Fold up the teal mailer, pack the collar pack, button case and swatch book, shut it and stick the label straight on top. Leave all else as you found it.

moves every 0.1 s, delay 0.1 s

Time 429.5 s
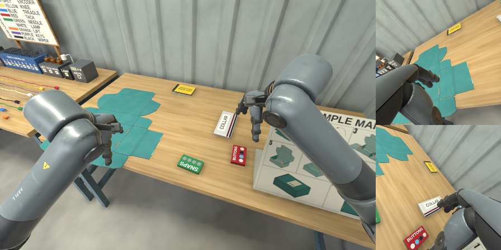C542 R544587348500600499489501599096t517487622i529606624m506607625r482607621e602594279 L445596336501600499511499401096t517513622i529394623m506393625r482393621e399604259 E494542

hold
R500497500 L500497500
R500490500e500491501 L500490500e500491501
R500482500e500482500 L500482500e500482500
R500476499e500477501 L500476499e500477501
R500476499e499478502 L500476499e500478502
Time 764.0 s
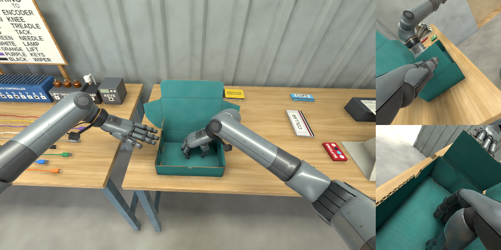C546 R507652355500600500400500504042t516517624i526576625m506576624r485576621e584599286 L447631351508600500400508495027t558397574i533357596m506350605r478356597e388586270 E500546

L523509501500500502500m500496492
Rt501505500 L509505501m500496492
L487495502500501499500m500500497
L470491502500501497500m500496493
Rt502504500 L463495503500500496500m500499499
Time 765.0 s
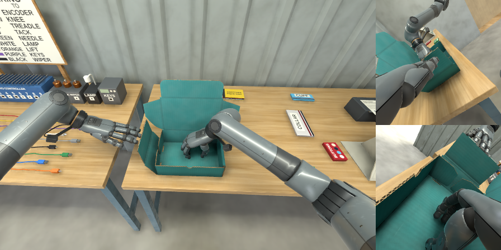C546 R507652355501600501400501504040t517518624i526574624m506576624r485576621e584599287 L426633352522597501403522496029t558397574i533357596m506346598r478356597e386585267 E500546

L486506502
Rt501504500i500500501
Ri500501501
Lm500501502
Rt500503500i500501500
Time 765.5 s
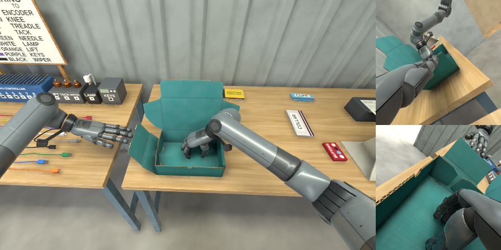C546 R507652355500600501400500504040t517518624i526574625m506576624r485576621e584599286 L423634352527596501404527496028t558397574i533357596m506347601r478356597e386586267 E500546

Ri500502500 Lt503502501i500502502
Lt517516510i499510511m500507507r500502502
Lt522544527i498517516m500516513r501508508
Ri500502501 Lt503572542i496531522m500536520r502519515
Ri500503501 Lt462588541i497524516m500538518r503526517
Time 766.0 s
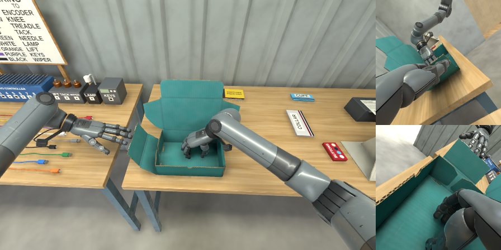C546 R507652355501600501400501504040t517519624i526574624m506576624r485576621e584599287 L423634352527596502404527496044t578424592i532370610m506357610r479361603e386586267 E500546

Rt500502500 Lt440575522m500527510r503527514
Li499509504m500514503r502518508
Ri500504500 Lt476520497m500508501
Lt491507497m500505500
Ri500504500 Lt496503499i500501500m500501500
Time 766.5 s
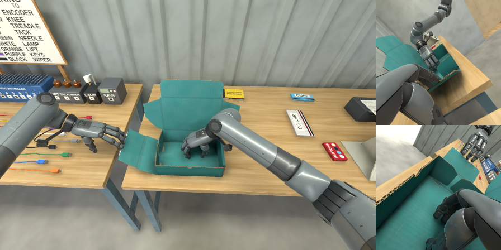C546 R507652355500600501400500504040t517519624i526574625m506576624r485576621e584599286 L423635352527596501404527496096t520511623i529394623m506395625r482392621e386586267 E500546

Rt500501500i500504501 Li500499500m500498500
Lm500497500
Ri500505501
Rt499501500 Lt500499501i500501501m500501500r500501500
Rt499500500 Lt500493502i499506502m500506500r501507500
L500501502500501499500t500488502i499511502m500512500r501512500
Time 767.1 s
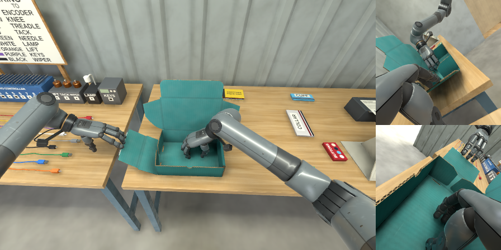C546 R507652355500600501400500504040t517519624i526574625m506576624r485576621e584599286 L423635352527596501404527496096t517513622i529394623m506393625r482393621e386586267 E500546

Ri501506501 L500500502t500487501i499511500m500512500r501513500
L500499503i499508499m500512500r501513500
L500499503500501499500m500512500r501513500
Rt499499500 Li499506499m500512500r501512500
Ri501507500 L500500502499501499500t500497498i499511500m500512500r501512500
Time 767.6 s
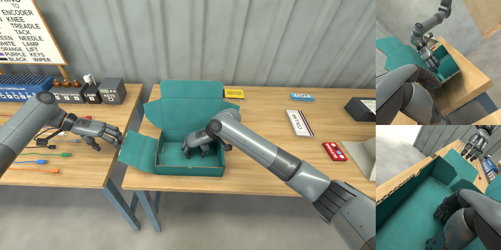C546 R507652355500600501400500504040t517519624i526574625m506576624r485576621e584599286 L423634352528596501404528497070t517497625i528409625m506411625r484413621e387586268 E500546

L500499502499501499500t500491500i499511500m500512500r501511500
L500499503500501499500t500489500i499511500m500505500r500505500
Lt500489500i500505500m500505500r500504500
Rt499499500 L500500502500501499500t500490500i500505500
L500500502t500498500
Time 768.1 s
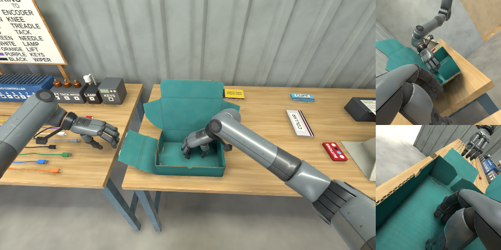C546 R507652355500600500400500504041t517518623i526577624m506576624r485576621e584599286 L423633353530596501404530499045t517486624i526424625m506426625r485426621e387586269 E500546

L500500503500501499500t500488498i499510498m500505499
Ri500505501 L500500502t500497500i500502500m500500499
L500499502499501499500t500491498i500505499m500502499
Lt500502501i500497501m500498501
Rt499499501i500504501 L500500503500500499500
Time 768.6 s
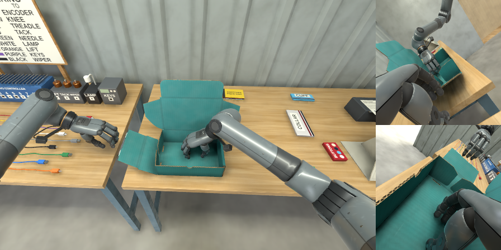C546 R507652355500600501400500504041t517518623i526576624m506576624r485576621e584599286 L423632353531595500405531501030t517476623i526431624m506429624r485428621e388586270 E500546

L500500503500501499500
L500499503500501499500m500499500
Rt499498500 L500499502500501499500
L500500502
L500500502
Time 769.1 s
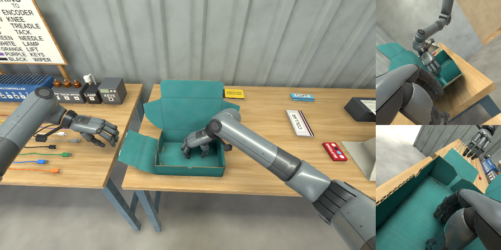C546 R507652355500600500400500504041t517518624i526576625m506576624r485576621e584599286 L423631354533594500406533502034t517479624i526428625m506428625r485428621e389586271 E500546

L500500502499501499500
hold
L500501502500500500500
hold
hold
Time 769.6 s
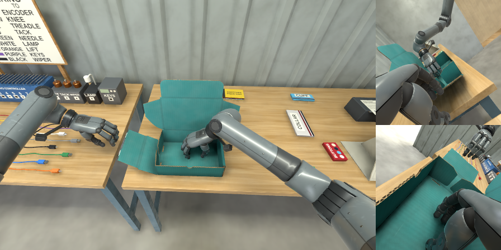C546 R507652355500600500400500504042t517518623i526576625m506576624r485576621e584599286 L423631354534594499406534503034t517479624i526428625m506428625r485428621e389586272 E500546

L502512502500500504500
L505528502500500511500
L512529501500500511500
Rt499499501 L520515501500500504500e502504499
L526502500500500497500e502503499
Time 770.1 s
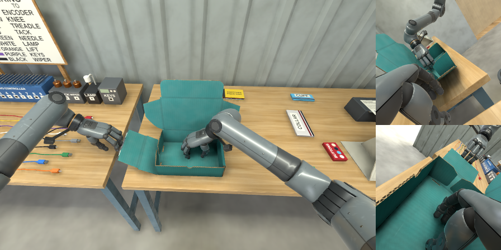C546 R507652355500600500400500504042t517518623i526576625m506576624r485576621e584599286 L425640354523597499403523503034t517479624i526428625m506428625r485428621e390588272 E500546

L529496500500500494500
L530490500500500493500
L528485500500500492500
L525486501499500489500
Rt499498500 L524492501499500486500
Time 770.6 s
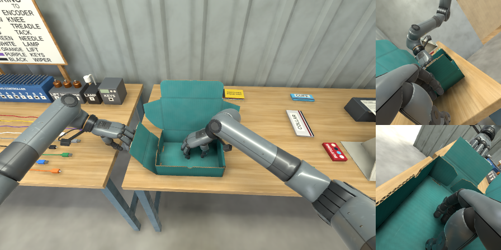C546 R507652355500600500400500504041t517518624i526576625m506576624r485576621e584599286 L441636353533595500406533503034t517479624i526428625m506428625r485428621e392590271 E500546

L524498501499500484500
L524502500499500483500
Ri500504500 L526503500499500483500
L527503501499500484500
L526503501500500486500m500499500
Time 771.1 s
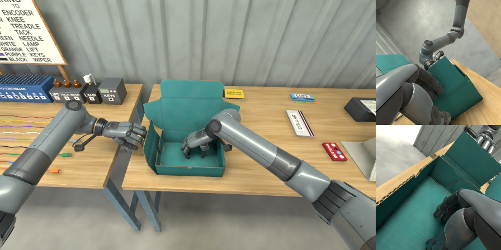C546 R507652355500600500400500504042t517518624i526576625m506576624r485576621e584599286 L455633353559581498419559502034t517479624i526428625m506428625r485428621e398598272 E500546

L525503501500500489500
L525503500500500497500e506505501
Rt499499500 L524502500500500506500i500499500
L518502501500500508500
L509502501500500505500i500496501
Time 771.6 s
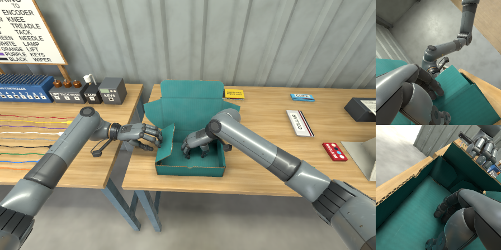C546 R507652355501600500400501504042t517517624i526576624m506576624r485576621e584599286 L469634352567574498426567502033t517479624i526431624m506427625r485428621e404602272 E500546

Ri500503501 Li500496500
Rt499499500
Li500499500
L503503502500500505500i500501500m500501500
L507503502500500513500
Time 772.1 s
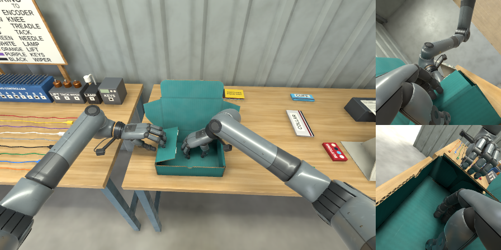C546 R507652355500600500400500504042t517517624i526576625m506576624r485576621e584599286 L471634352564577498423564502036t517479624i526426625m506427624r485428621e403601273 E500546

L510504502500500518500
L510506501500499519500m500500501
L508508501501499518500
L507510501501500518500m500499501
L506513501500500519500
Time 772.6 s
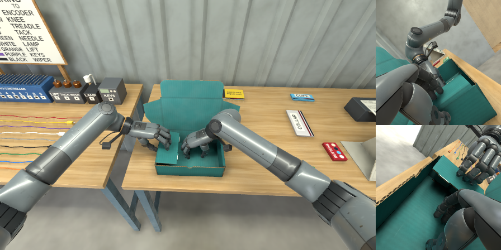C546 R507652355500600501400500504042t517517623i526576625m506576624r485576621e584599286 L474636352539592499408539502035t517479624i526427625m506428624r485428621e400597275 E500546

L506515501500500519500t500499499
L504512502500500513500
Rt499500500 L502507502500500505500
L500504502500500501500t500497500
L500502501t500495500i500502500m500502500r500505500
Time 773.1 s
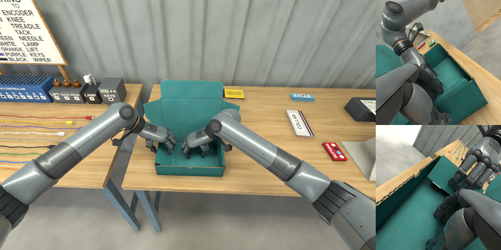C546 R507652355500600500400500504042t517517623i526576625m506576624r485576621e584599286 L475641352514599500401514503037t517481623i526427625m506427625r485428621e401593280 E500546

Lt501491499i500504499m500503499
Rt500501500 Lt501488498i500506499m500504499
Lt501490498i500504499m500503499
Lt501493499i500501500m500501500
Lt501496499i500499500
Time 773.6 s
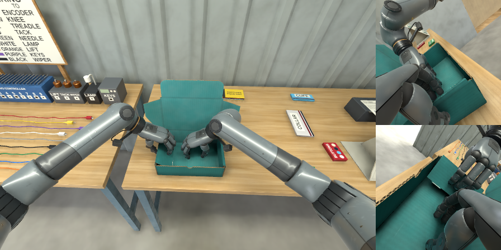C546 R507652355500600500400500504042t517517623i526576625m506576624r485576621e584599286 L475642352513599500401513503032t517478623i526430624m506429624r486432621e401593280 E500546

Lt501498500m500499500
L502504502500500502500t500499500i500499500
Ri500503500 L502508502500500507500
L502511501500500509500
L502512501500500508500t500497500
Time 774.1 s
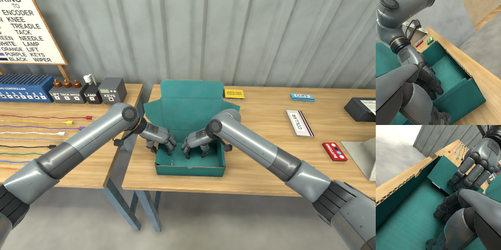C546 R507652355500600501400500504042t517517623i526576625m506576624r485576621e584599286 L475643352508600500400508503035t517480623i526429624m506429624r486432621e401593281 E500546

Rt500501501 L501510501500500506500t501496499e501496505
Li500501500m500501500
hold
Lt500495500i500502500
Lt500500501m500502500
